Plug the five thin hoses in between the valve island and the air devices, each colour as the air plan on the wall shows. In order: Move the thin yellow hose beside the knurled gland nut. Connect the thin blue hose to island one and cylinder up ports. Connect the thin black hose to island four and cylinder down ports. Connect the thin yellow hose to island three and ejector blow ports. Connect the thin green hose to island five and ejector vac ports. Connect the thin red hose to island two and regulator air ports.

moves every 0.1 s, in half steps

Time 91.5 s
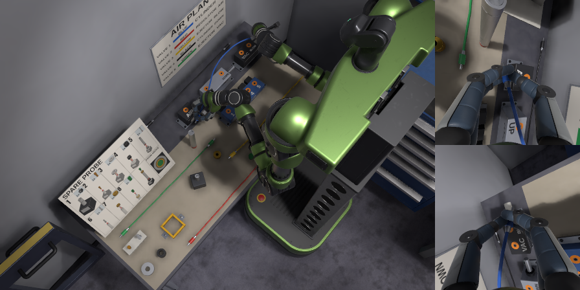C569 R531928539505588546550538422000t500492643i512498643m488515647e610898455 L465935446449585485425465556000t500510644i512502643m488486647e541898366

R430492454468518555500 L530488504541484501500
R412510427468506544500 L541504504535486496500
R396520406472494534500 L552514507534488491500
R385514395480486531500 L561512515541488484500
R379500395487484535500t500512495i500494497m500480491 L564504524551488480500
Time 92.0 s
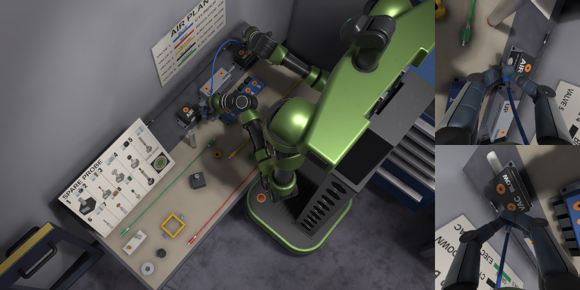C569 R513930525479594528535534413000t500492643i512498643m488515647e607898456 L473935449453588503419455537000t500510644i512502643m488487647e543897359

R379488395486486543500t500516492i500491495m500477489 L564496529559488477500
R382486395480490545500t500519490i500488494m500474487 L564496529562488477500
R390500392472494540500t500522487i500486492m500472485 L562506522555488478500t500489496m500522490
R402518392468494533500t500525485i500485490m500469483 L561522515544490481500
R416532397472492523500t500528482i500483488m500467481 L557532511534492480500
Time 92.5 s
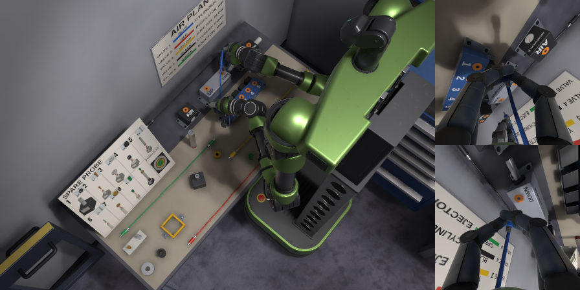C569 R489929504453587514532531410000t500492643i512496642m488515647e603898456 L486936454464587534410458513000t500510645i512502643m488487647e544896350

R426534407482488518500t500527483i500484489 L551536511528496480500
R439530423492486517500 L542530511527498479500
R450526437499486516500 L537526511527498479500
R464524456503488514500 L528524511523498483500
R479524470504490510500t500522488i500488493m500470484 L521526507515498487500
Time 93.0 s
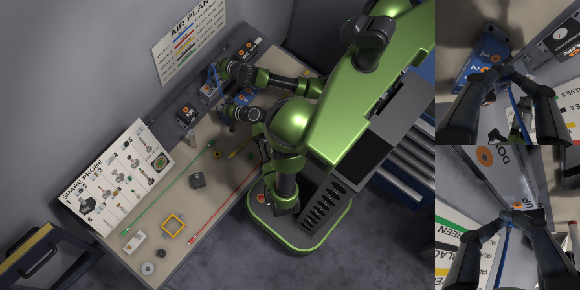C569 R476935488442582503536529411000t500493643i512495641m488515647e600897456 L494942457475583549405470503000t500510645i512502643m488487647e544894345

R490520485t500517492i500492496m500474487 L513520504510500493500
Rt500511496i500496498m500478490
R500504497t500509497i500498499m500481491
Rt500510496
hold
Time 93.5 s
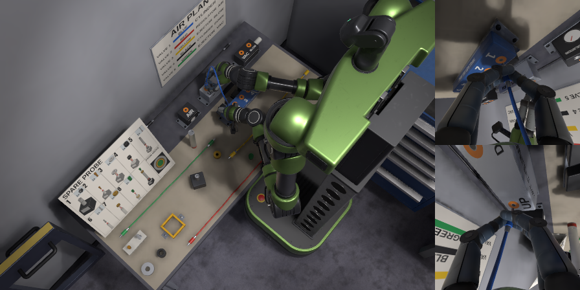C569 R475938486440580503537531412000t500491644i512497643m488514647e600897456 L496945458478582553404473502000t500510645i512502643m488487647e545894345

Rt500512495i500496498
hold
hold
L501498501
hold
hold
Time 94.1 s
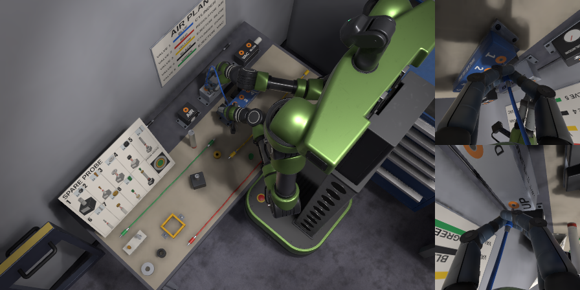C569 R475938486440580503537531412000t500491644i512497643m488514647e600897456 L495945458478582553404473502000t500510645i512502643m488487647e545894345

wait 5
R500500500 L503502500
R500504500500498497500 L504506499
R500506500499498496500 L506510500
R500508500 L506512500500500503500
R501510501 L503512500
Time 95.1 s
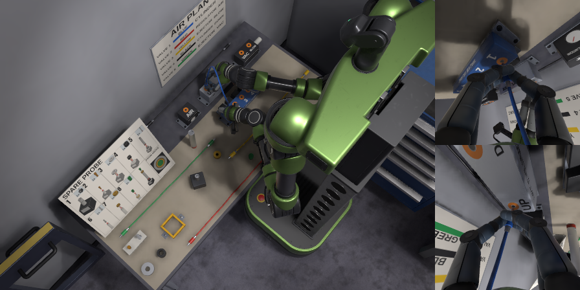C569 R474939486442581502539530413000t500491644i512497643m488514647e599897456 L496946458477582553404472502000t500510645i512502643m488487647e544894345

R503510500 L503514500
R503512500 L501512499m500522489
R503512500 L501512499
hold
R501506499t500514494i500495497m500480491 L501506499
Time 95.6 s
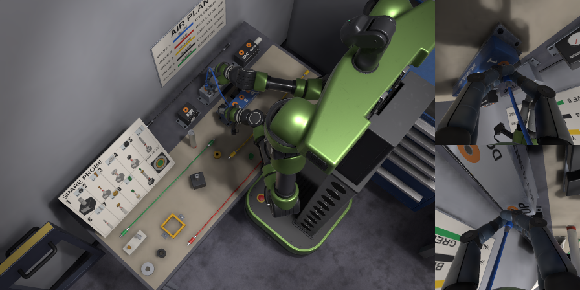C569 R474941487442581502539530413000t500491644i512497643m488514646e599897456 L496948458477582553404471502000t500510645i512502643m488487647e544894345

Rt500518491i500492495m500477489 Lt500485493i500506496m500524487
Rt500521489i500489494m500475488 Lt500481491i500509495m500527485
Rt500524486i500487492m500472486 Lt500478488i500511493m500529483
Rt500527484i500486491m500470484 Lt500475486i500513492m500532481
Rt500529481i500484489m500467481 Lt500472483i500514490m500534479
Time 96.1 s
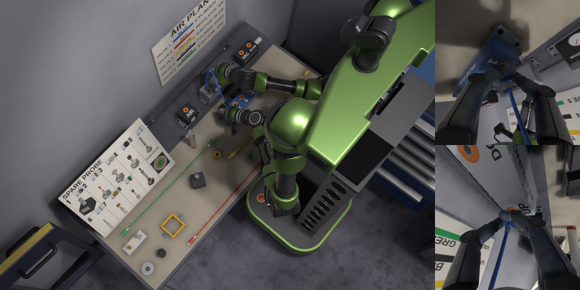C569 R474941487442581502539530413000t500492644i512495642m488514646e599897456 L496949458477582553404471502000t500510644i512505641m488488647e544894345

R503504500 L501504499t500471482i500515490m500535478
R503506500t500528482 L501506499
R501510501 L501510499499500501500t500472483
R501516501 L501516499
R501522501500500497500 L500520500
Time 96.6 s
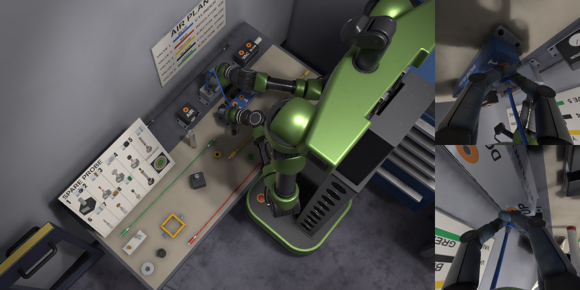C569 R474941487441581502539530413000t500492643i512494641m488514646e599897456 L496949458476581553404471502000t500509644i512506641m488488647e544894345

R503526503 L499524499
R501526504 L499526499
R501530504 L499528499
R500530503 L499528499
Rt500530480m500470485 Lt500468478i500513491m500530484
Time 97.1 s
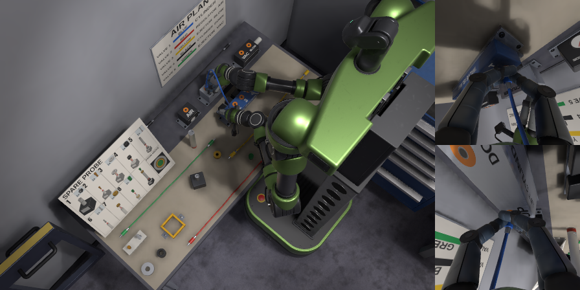C569 R474944487441581501539529413000t500492643i512494641m488514646e598897456 L496951458476581554405470502000t500510644i512506640m488488646e544894346

R500522503
L497518497
hold
hold
hold
R501512501 L499510499
